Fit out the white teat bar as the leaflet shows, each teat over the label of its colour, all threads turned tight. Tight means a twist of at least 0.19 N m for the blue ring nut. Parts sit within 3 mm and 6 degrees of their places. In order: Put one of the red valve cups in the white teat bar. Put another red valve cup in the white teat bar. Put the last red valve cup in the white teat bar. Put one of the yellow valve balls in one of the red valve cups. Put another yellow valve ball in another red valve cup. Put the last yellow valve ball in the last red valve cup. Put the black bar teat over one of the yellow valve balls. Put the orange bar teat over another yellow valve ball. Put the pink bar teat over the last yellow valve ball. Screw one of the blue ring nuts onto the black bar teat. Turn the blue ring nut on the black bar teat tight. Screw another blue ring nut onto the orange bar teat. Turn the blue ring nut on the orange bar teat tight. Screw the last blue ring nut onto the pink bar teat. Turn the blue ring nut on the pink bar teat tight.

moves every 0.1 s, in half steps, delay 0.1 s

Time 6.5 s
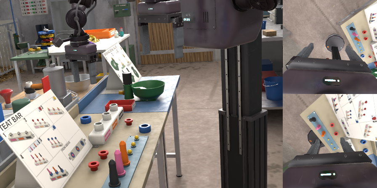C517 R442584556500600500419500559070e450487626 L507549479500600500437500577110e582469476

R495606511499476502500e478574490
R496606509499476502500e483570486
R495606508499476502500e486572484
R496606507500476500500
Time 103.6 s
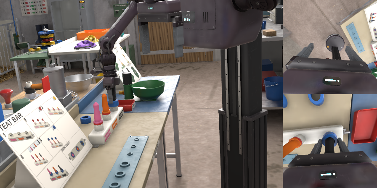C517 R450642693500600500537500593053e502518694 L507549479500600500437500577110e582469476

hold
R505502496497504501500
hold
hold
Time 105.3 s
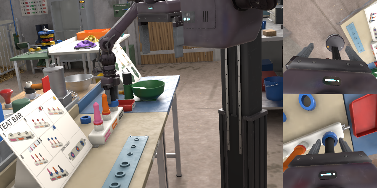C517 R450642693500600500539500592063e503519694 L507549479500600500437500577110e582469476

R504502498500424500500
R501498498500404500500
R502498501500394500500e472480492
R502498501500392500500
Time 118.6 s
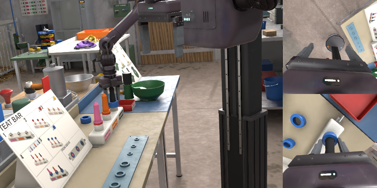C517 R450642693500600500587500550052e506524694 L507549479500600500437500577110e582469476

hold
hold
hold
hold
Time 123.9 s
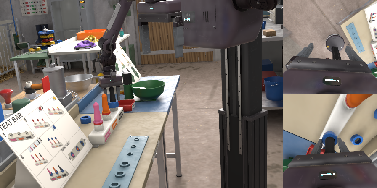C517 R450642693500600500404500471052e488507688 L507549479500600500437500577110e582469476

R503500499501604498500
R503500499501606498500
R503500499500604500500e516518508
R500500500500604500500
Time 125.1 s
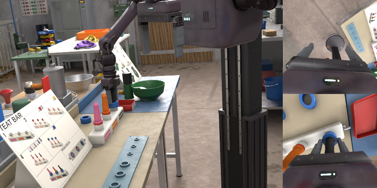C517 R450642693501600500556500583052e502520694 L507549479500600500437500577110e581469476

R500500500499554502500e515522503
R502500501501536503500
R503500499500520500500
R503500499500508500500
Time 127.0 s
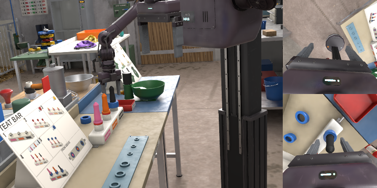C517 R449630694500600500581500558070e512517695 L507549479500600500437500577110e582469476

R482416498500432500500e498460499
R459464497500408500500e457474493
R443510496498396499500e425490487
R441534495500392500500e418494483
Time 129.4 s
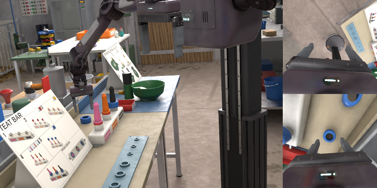C517 R412652691500600500405500467070e464528670 L507549479500600500437500577110e582469476

R502542501
R503534499
R503522499
R503508499
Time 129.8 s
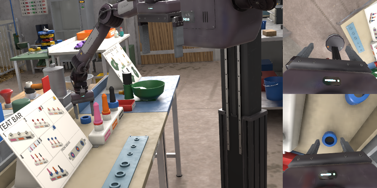C517 R412660691500600500405500467070e463535666 L507549479500600500437500577110e582469476

hold
hold
hold
R502498501500500500474
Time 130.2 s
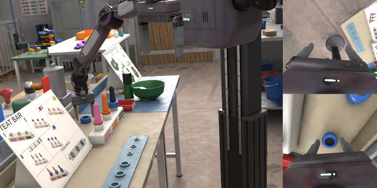C517 R413661691500600500405500467070e463536666 L507549479500600500437500577110e582469476

hold
R503498499
hold
hold
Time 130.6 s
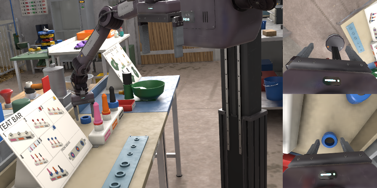C517 R412661691500600500405500467068e463536666 L507549479500600500437500577110e582469476

hold
hold
hold
R503494499
R503478499500496500500
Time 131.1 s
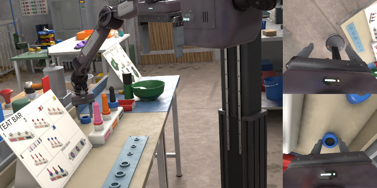C517 R412661691500600500405500467053e463536666 L507549479500600500437500577110e582469476

R503456499500486500500
R507430497500458500500
R512412493500430500500
R519406486498414499500
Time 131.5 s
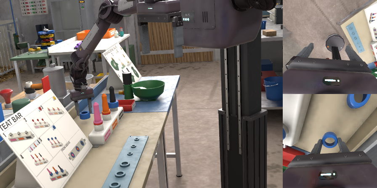C517 R412650691500600501415500447053e467523674 L507549479500600500437500577110e582469476

R524410482498404499500
R528418475498400499500
R533426471498398499500e552476538
R537432464500396500500e553478532
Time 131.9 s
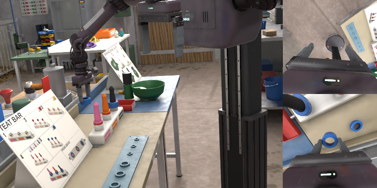C517 R417633687500600500463500407053e476516682 L507549479500600500437500577110e582469476

R543438459500396500500e549474527
R550446456501396498500e542472520
R554454449500396500500e536474514
R559456445498396499500e540468512
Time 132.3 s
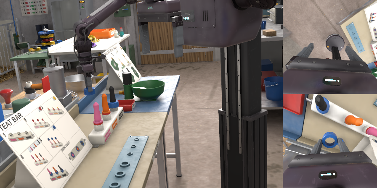C517 R427618677500600500549500413053e491508690 L507549479500600500437500577110e582468476

R561456442498398499500e535472508
R561462442500410500500
R556472446500426500500
R543496463498450499500
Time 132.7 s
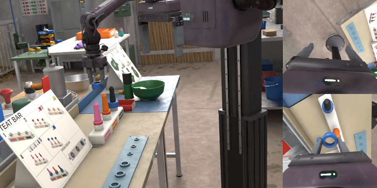C517 R440610665500600500594501467053e499501691 L507549479500600500437500577110e582468476

R522514481498474499500
R509518494500490500500
R503512499500496500500
R503506499
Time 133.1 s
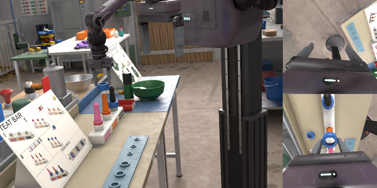C517 R444612661500600500599500486053e498501691 L507549479500600500437500577110e581468476

hold
hold
hold
hold
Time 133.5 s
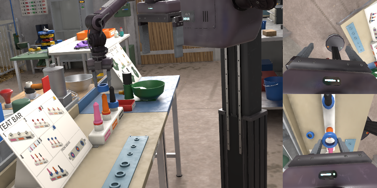C517 R444613661500600500599500486053e498501691 L507549479500600500437500577110e582469476

hold
R502516501
R503536499
R501558498e467522493
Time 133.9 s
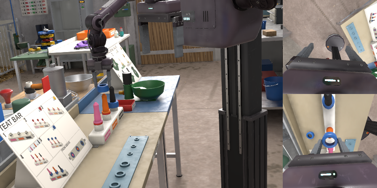C517 R444614661500600500599500486053e497501691 L507549479500600500437500577110e582468476

R501576498e457530489
R503580499e457530486
R504572500
R503552499
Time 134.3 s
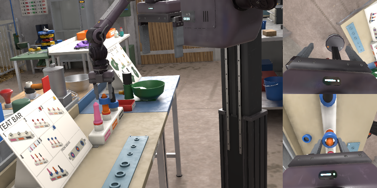C517 R444632661501600500599499486053e486508688 L507549479500600500437500577110e582469476

R503536499
R504526500
R504522500
R503512499
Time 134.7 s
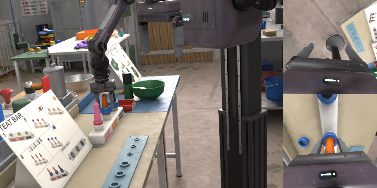C517 R444641661500600500599500486053e482511685 L507549479500600500437500577110e582469476

hold
hold
hold
R502500497500528500500
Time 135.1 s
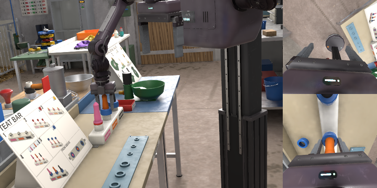C517 R444642661500600500599500486053e481511685 L507549479500600500437500577110e582469476

R502500497500558500500
R502500497500582500500
R502500497499596502500
R502500497499602502500e503508502
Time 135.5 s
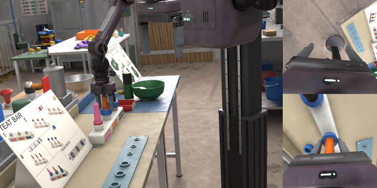C517 R444642661500600500581500442053e482511685 L507549479500600500437500577110e582469476

R504500498500604500500
R504500498500606500500
R505500496500606500500e502512504
R505500496500604500500
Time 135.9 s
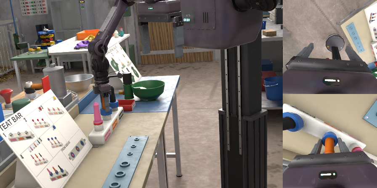C517 R444642661500600500516500401053e483513686 L507549479500600500437500577110e582469476

R503500495500604500500
R505500496500604500500
R503500495500604500500
R503500495500604500500e500508500
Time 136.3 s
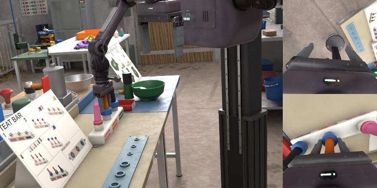C517 R444642661500600500442500419053e484514687 L507549479500600500437500577110e582469476

R503500495500604500500
R503500495498604499500e502512504
R503500495498606499500
R503500495498606499500
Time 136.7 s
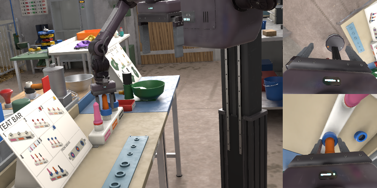C517 R444642662500600500401500484053e485515688 L507549479500600500437500577110e582469476

R503500495498604499500
R503500495498604499500
R503500495498604499500
R502500494498604499500
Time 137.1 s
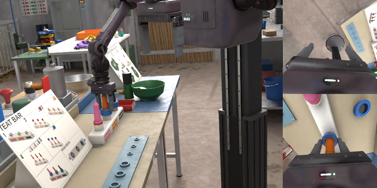C517 R444642662500600501414500551053e486516688 L507549479500600500437500577110e582469476

R502500494500604500500e492502497
R502500494500604500500
R502500494499604502500e494500498
R502500494499606502500
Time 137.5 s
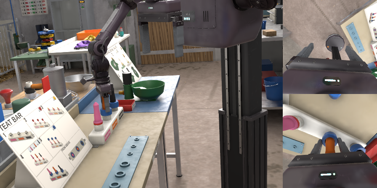C517 R444642661500600501484499599053e486516688 L507549479500600500437500577110e581468476

R502500494499598502500
R502500494500560500500
R502500497500522500500
hold
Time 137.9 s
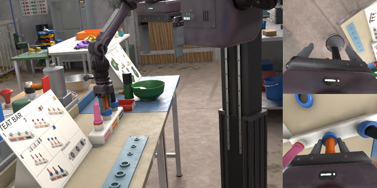C517 R444642661500600501538500592053e486517688 L507549479500600500437500577110e581468476

hold
R503498499
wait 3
R503498499500500500510
hold
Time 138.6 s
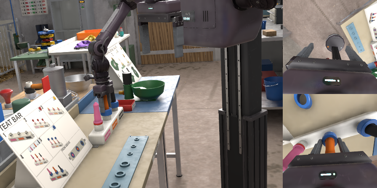C517 R444642661500600500540500592053e486517688 L507549479500600500437500577110e582468476

hold
hold
R503498499500498500500
R501498498500478500500
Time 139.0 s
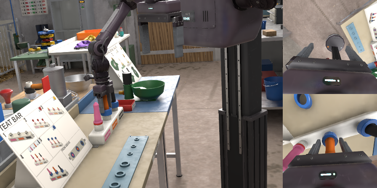C517 R444642661500600500540500592063e486517688 L507549479500600500437500577110e582468476

R502500497500450500500
R501500498499424502500
R502498501499404502500
R503496502500396500500e492496497
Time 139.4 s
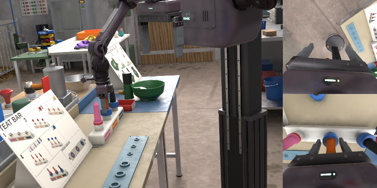C517 R443642661500600500487500599063e485515687 L507549479500600500437500577110e582468476

R503496499500394500500
R502498501500392500500
R502498501500392500500
R502498501500394500500e494500498
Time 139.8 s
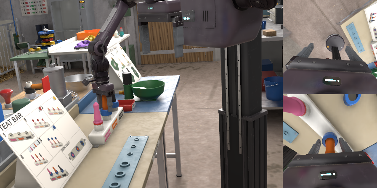C517 R443642661500600500425500566063e484514687 L507549479500600500437500577110e582468476

R503498502500394500500
R502498501499392502500
R503498499499394502500
R503498499502394501500
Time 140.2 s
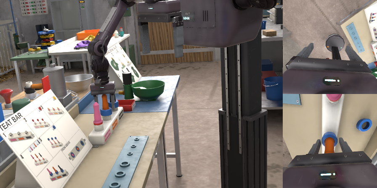C517 R443642661500600499402500481063e482512686 L507549479500600500437500577110e582468476

R503498499502394501500
R503498499500392500500e495500497
R503498499500392500500
R503498499499394502500
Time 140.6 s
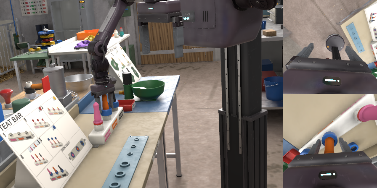C517 R443642661500600500439500421063e481512685 L507549479500600500437500577110e582468476

R503498499499394502500
R503498499500394500500
R503498499500394500500e495502497
R503498499500394500500
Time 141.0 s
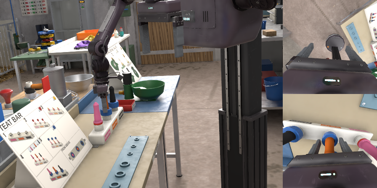C517 R443642661500600500525500403063e480511684 L507549479500600500437500577110e582469476

R503498499500394500500
R502498501500410500500
R502498501500436500500
R503498499500464500500
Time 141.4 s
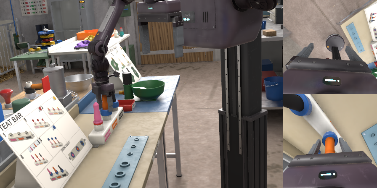C517 R443642661500600500579500439063e479510684 L507549479500600500437500577110e582469476

R503498499
R504498500500498500500
hold
R502498501500500500481
hold
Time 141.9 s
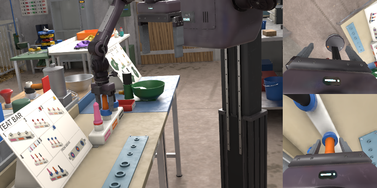C517 R444642661500600500583500444063e479510684 L507549479500600500437500577110e582469476

hold
hold
hold
hold
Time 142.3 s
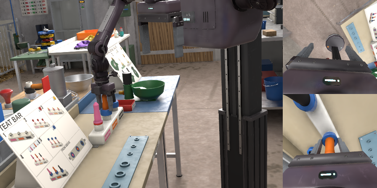C517 R444642661501600500583499444052e479510684 L507549479500600500437500577110e582469476

R502498501501502503500
R502498501501522503500
R502498501502550501500e506508506
R502498501502578501500
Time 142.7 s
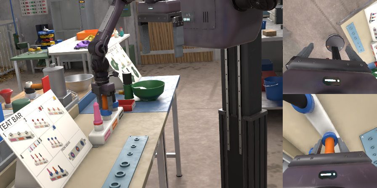C517 R444642661501600500575499434052e479510684 L507549479500600500437500577110e582469476

R500498500502596501500
R502498501502604501500
R502498501502606501500
R502498501502606501500
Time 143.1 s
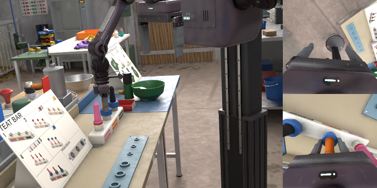C517 R444642661500600499502499400052e481511685 L507549479500600500437500577110e582468476

R502498501502606501500
R503498499503606499500e502508501
R503498499501606498500
R503500499501606498500
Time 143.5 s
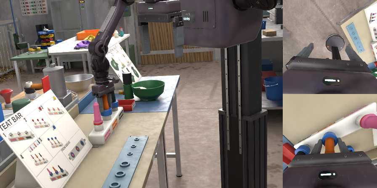C517 R444642661500600499429499429052e482512685 L507549479500600500437500577110e582469476

R503500499501606498500
R501500498501606498500e501510503
R501500498501606498500
R501500498501606498500
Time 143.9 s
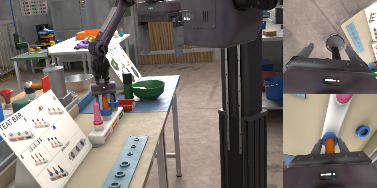C517 R444642661499600500400499502052e483513686 L507549479500600500437500577110e581468476

R501500498501606498500
R501500498498606499500e502512504
R501500498498606499500
R501500498498606499500
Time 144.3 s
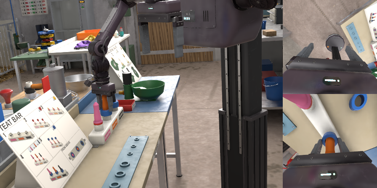C517 R444642661500600501426500567052e483514687 L507549479500600500437500577110e581468476

R501500498497606501500
R501500498499606502500
R501500498499608502500
R500500500499606502500
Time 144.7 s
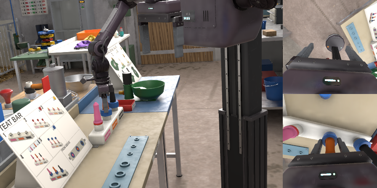C517 R444642661500600500508500600052e484515687 L507549479500600500437500577110e581468476

R500500500500604500500
R500500500499570502500
R500500500499526502500
hold
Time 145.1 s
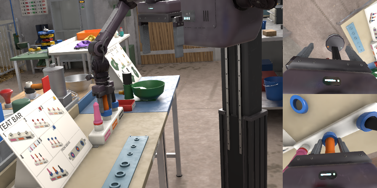C517 R444642661500600500556500583052e485516687 L507549479500600500437500577110e582468476

hold
R503498499500500500500
hold
hold
hold
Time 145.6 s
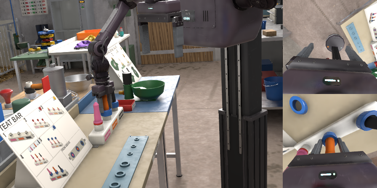C517 R444642661500600500556500583052e485516687 L507549479500600500437500577110e581468476

R502498501500500500511
hold
hold
hold
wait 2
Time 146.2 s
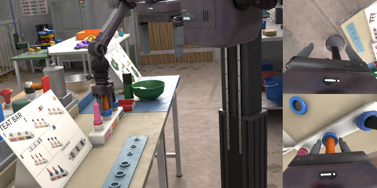C517 R443642662501600500556500583063e485516687 L507549479500600500437500577110e582468476

R504498498500494500500
R504498498499470502500
R503498499499440502500
R502498501500414500500
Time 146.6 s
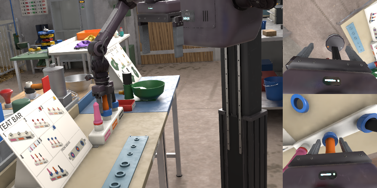C517 R444642661500600500542500591063e484515687 L507549479500600500437500577110e582468476

R501496498500398500500
R503496499500390500500e494500498
R504498500500388500500
R503498502500388500500
